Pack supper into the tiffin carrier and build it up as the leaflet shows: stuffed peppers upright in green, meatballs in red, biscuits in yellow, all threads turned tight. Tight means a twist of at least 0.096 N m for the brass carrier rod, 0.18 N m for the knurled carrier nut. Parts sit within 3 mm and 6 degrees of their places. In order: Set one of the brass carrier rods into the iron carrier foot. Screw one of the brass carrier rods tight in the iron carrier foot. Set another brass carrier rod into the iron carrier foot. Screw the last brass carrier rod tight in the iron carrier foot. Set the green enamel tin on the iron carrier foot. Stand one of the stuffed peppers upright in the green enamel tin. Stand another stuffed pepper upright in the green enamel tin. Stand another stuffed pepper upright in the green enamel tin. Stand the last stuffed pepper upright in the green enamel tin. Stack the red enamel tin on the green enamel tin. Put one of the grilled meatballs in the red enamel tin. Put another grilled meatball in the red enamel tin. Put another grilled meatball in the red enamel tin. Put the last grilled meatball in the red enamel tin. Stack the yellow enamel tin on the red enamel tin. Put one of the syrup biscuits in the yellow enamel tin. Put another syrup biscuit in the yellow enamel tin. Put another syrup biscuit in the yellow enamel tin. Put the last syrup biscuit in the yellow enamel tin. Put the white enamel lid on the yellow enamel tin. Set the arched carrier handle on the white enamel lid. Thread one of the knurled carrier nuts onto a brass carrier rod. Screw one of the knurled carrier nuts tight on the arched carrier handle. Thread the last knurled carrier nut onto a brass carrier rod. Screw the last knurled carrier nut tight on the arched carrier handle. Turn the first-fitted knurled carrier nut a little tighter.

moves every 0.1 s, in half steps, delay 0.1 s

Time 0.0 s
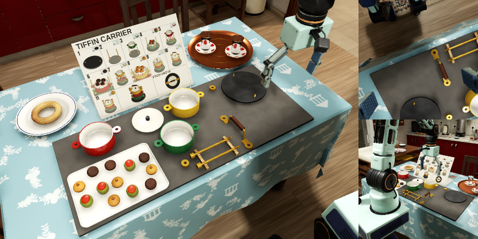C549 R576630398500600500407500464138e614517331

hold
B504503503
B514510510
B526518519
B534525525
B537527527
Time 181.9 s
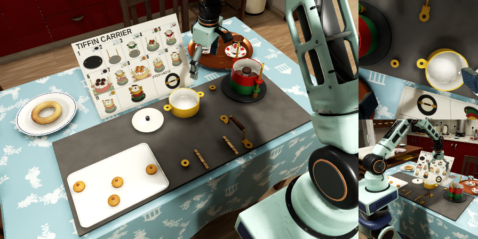C549 R518658446498600506456504410138e550543373

R437566467492450497500
R459584477496468497500
R481578491498484500500
R494558497
R500530500
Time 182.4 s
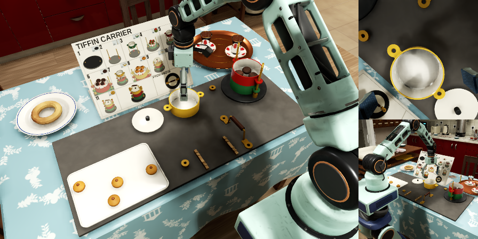C549 R503675438501600499497500400138e542554378

R500508500
hold
hold
R500518502
R499536504
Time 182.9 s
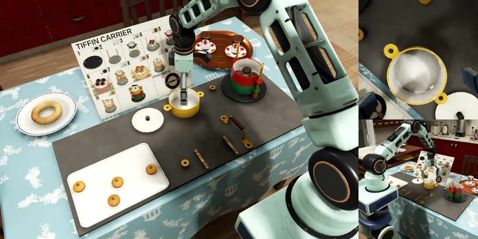C549 R503679438500600500497500400138e542556380

R499550504
R497554504502500500500
R498550502
R500538502
R502522500
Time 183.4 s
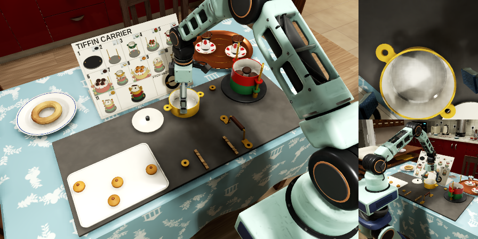C549 R502692439500600500497500400138e540564383

hold
hold
R500500500500500500469
R500500500
hold
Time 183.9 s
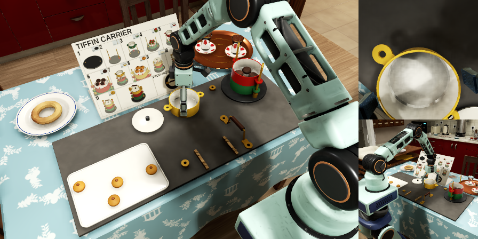C549 R502694439500600500497500400137e539566384

hold
hold
hold
hold
hold
R500478500
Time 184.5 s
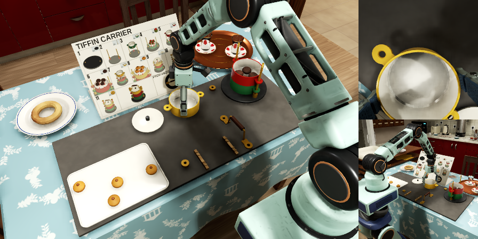C549 R502694439500600500497500400119e539566384

R500452500
R500420500
R504400501500504500500
R513390504500514500500
R525396508498526500500
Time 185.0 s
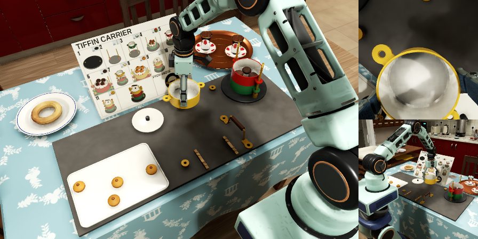C549 R503682439500600501497501400119e542556379

R546406518498548500500
R562418527498566500500
R574436531500578502500
R578452532500582500500
R578468530500582500500
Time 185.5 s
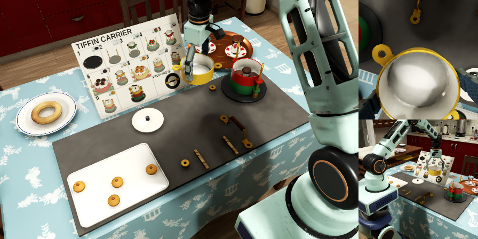C549 R516654445500600500448500415119e549544373

R579472534500584500500
R579476534500584500500
R576482531500580500500
R561502523500564500500
R546520518500548500500
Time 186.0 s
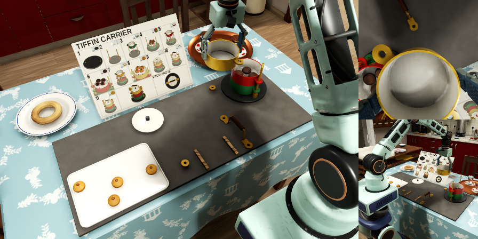C549 R538647453500600500403500478119e554542373

R524536512500526498500
R511542506500510498500
R504528501500504500500
hold
hold
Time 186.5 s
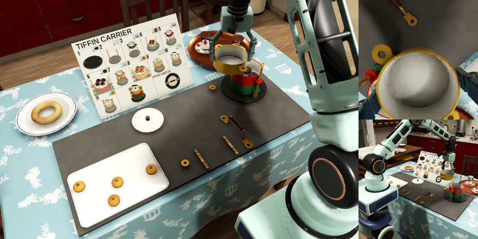C549 R545656456500600500400500502119e554547377

hold
R516500511
R533500520
R548500527
R552500529
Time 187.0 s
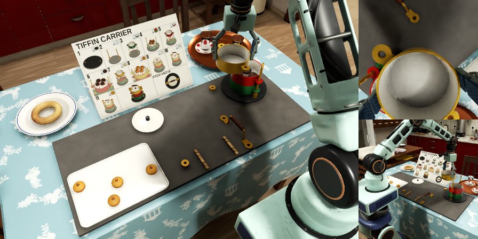C549 R549655458500600500400500502119e556548378

R553498532
R551500531
R544500526
R535500518
R520504512502500498500
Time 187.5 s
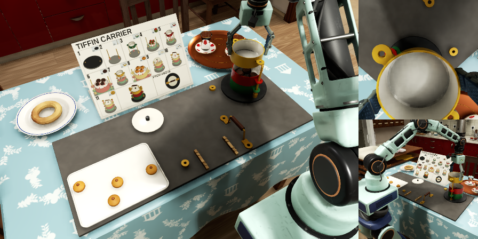C549 R563656465499600499400499502119e563553384

R507508505
R500510502
R500510500
R500512498
R500512498
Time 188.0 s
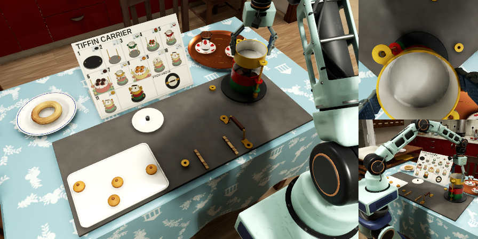C549 R565658467500600500400500502119e564555385

R500508500
hold
hold
hold
R500514500
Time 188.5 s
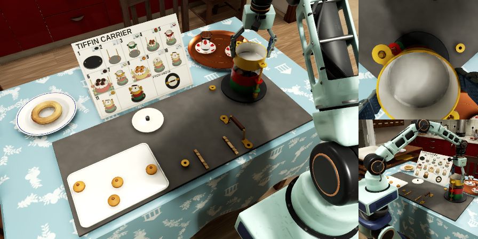C549 R565660467500600500400500502119e564555386

R500530500
R500532500
R500526500
R500520500e493510505
R500518500e493510505
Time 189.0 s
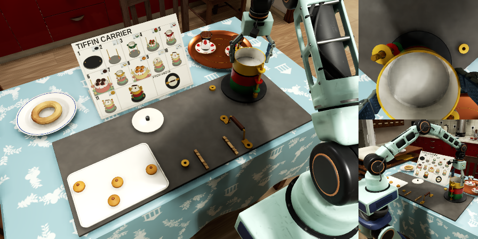C549 R565667467500600500400500502119e564558387

R496510501e495506503
R494504501
R500504498
R509504497
R507504497
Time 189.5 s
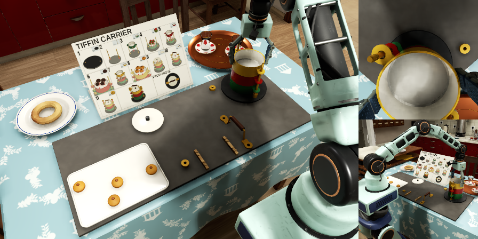C549 R565668467500600501400500502119e563559388

R500504498
R497502495
R497502493
R500502500
R501502506
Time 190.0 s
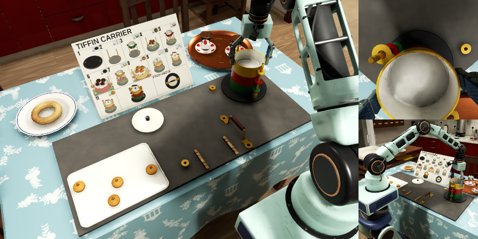C549 R566669467501600501400501502119e563559387

R501502504
R500502500500500502519
R499502496
hold
hold
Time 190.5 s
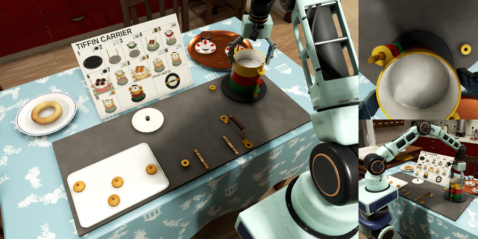C549 R566669467500600500400500502133e563559388

hold
R500500502
hold
hold
hold
R500478500
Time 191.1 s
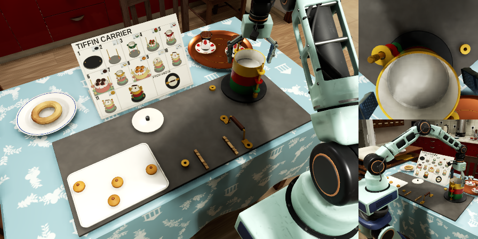C549 R566669467500600500400500502138e563559388

R498456498
R493438491
R483432483498500500460
R465446466498500500460
R448472448496500499460
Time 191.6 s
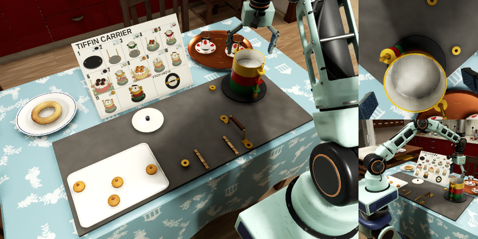C549 R563655464500600500400500502135e563553384

R429492431494500499460
R418504421494500499460
R414510414494498501460
R412510414494498501460
R414510414494500501500
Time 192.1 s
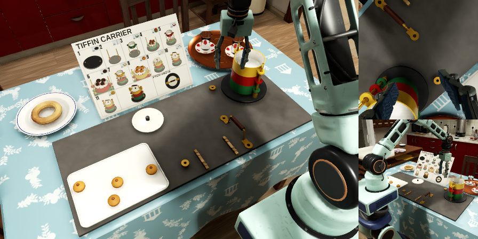C549 R541654444500600496400500502067e553541372

R410510411494500501500
R412510414494500499500
R412510414494498499500
R413510416494498501500
R414508414494500501500
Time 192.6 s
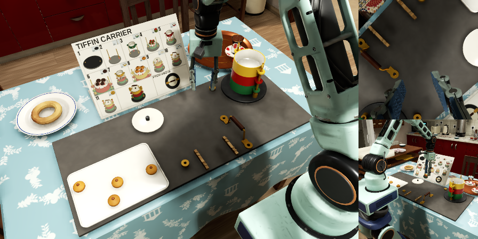C549 R516657420500600491400501501049e544536361

R412508414494500501500
R410510413494500501500
R412510414494500501500
R412510412494498501500
R414510414494498501500
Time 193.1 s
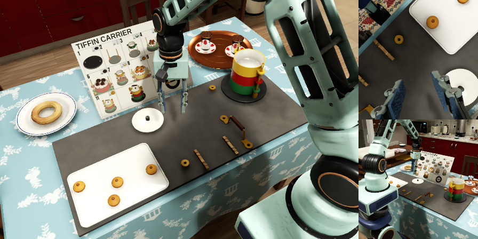C549 R491659397500599486400500501049e534535352

R413510416494500501500
R411508415494500501500
R410508411494500501500
R414512414496498501500
R415516416496498501500
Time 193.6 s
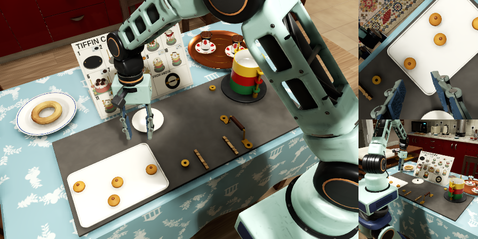C549 R469662376500598482400500501049e523538345

R424532426496500501500
R438550438496500501500
R455574456496500501500e452550494
R474584475
R488576490
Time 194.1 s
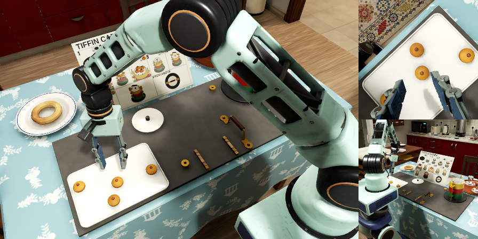C549 R449676357501597478400501500049e510549341

R496556497
R500528500
hold
hold
hold
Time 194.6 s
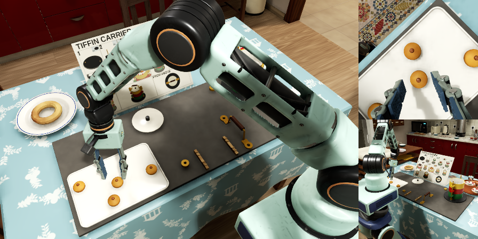C549 R448686356500597478400500500049e505557342

R500520500
R502540498
R502546498
R500540498
R500524500
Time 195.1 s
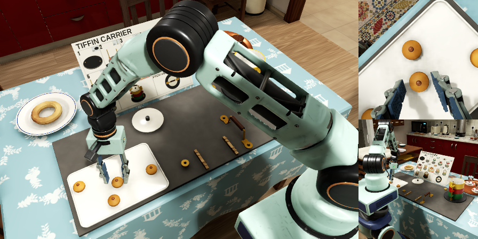C549 R448693355500597478400500500049e503561344

hold
R500500500
R500500500500500500483
hold
hold
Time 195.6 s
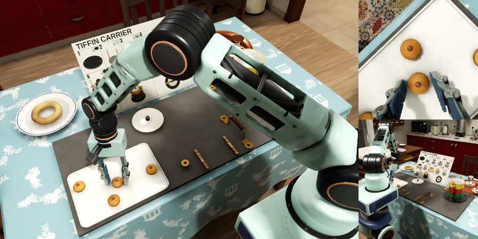C549 R448696355500597478400500500041e502563344

hold
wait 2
R500476500
R502450500
R507422505
R516406515
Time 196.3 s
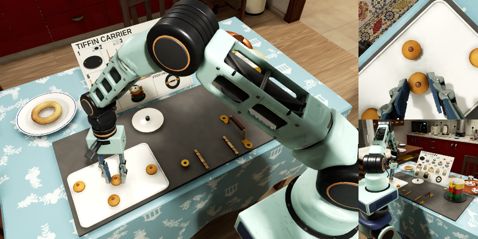C549 R448692356500597478400500500035e504559343

R535406532498502500500
R554422550498504500500
R573444570498506498500
R585462582500506498500
R590476587500506498500
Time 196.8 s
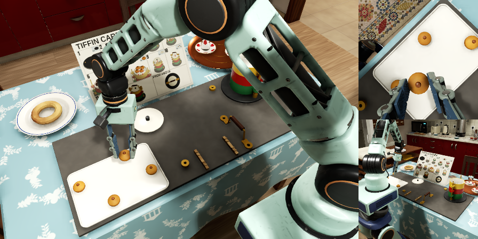C549 R460668366499597478400499503035e517543344

R592480589500506498500
R592480589498506498500
R590480587500506500500
R592480587500508500500
R592480587500508498500
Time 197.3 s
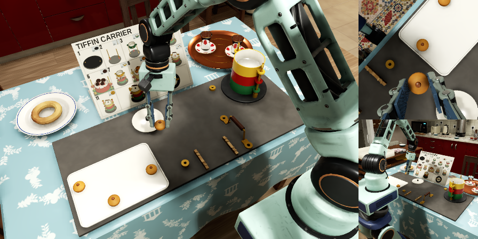C549 R484662388498597477400500508035e531537353

R590480587500506498500
R590482587500506498500
R592480589500506500500
R594480589500508500500
R594480589500508498500
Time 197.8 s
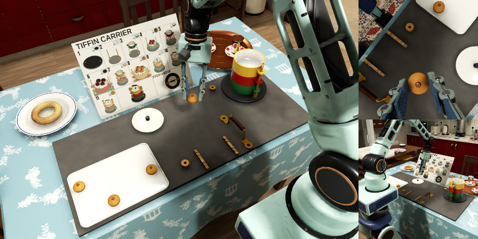C549 R510657411496597477401500515035e542538363

R590480587500506498500
R590480587502506500500
R594480589502506500500
R592480589500506500500
R588482586500508498500
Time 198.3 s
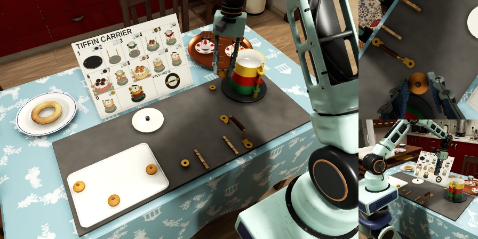C549 R539650438495597478402500522035e553544375

R587484584502508498500
R580490577502506500500
R561512559502504500500
R540534539
R519546520
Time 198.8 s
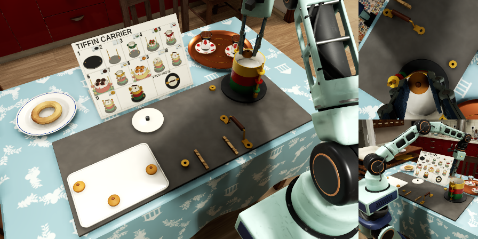C549 R560647458493597478404500528035e565560388

R507548509
R500530502500502500500
hold
hold
R500516498
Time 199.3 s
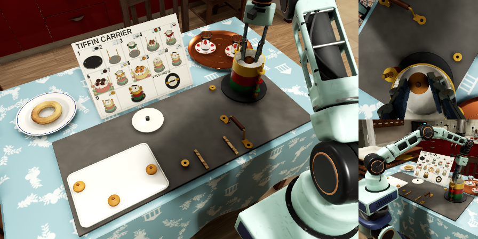C549 R564657462493597478404500529035e566566392

R500534500
R498546500
R498544498
R499540496
R500532498
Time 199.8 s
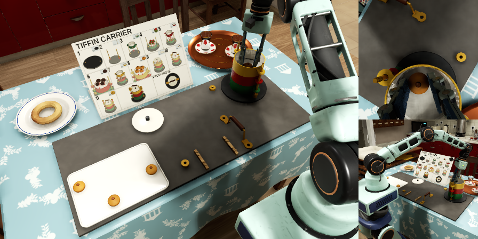C549 R564665461493597478404500529035e566569393

R500518500
R500504500500500500510
R500502500500500500506
R500500500
hold
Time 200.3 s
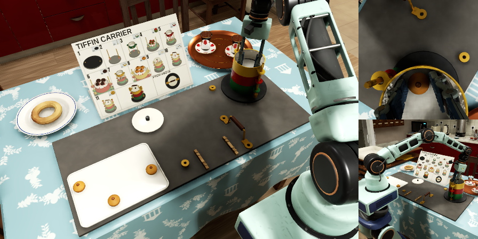C549 R564670461493597478404500529045e566571394

hold
hold
R500480500
R500456502
R500434502
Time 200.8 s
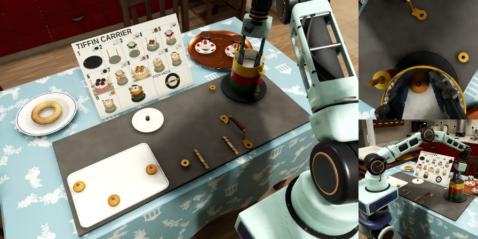C549 R564667461493597478404500529041e566570393

R498426500502498500500
R487432492502492500500
R471442479502486502508
R444466460503476505500
R425488442505466507500e460438452
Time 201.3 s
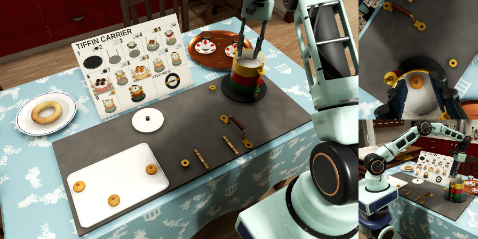C549 R559650458494598480402498521046e565560388

R411504430505460507500
R404510424505456507500
R402510422507456507500
R404510422507456507500
R400510422507456509500
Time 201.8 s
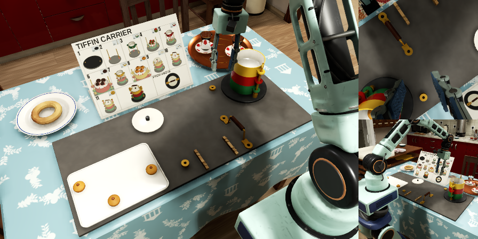C549 R533651439494599484402491481049e554544374

R402512424505456509500
R402512422505456509500
R402512422507456509500
R404510422507456509500
R404510422507456509500
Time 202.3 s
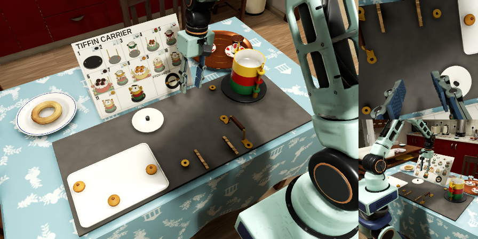C549 R508654420492599487418487445049e547536363

R402512424507456509500
R402512424507458507500
R402512422507456509500
R402512422507456509500
R402512422507456509500
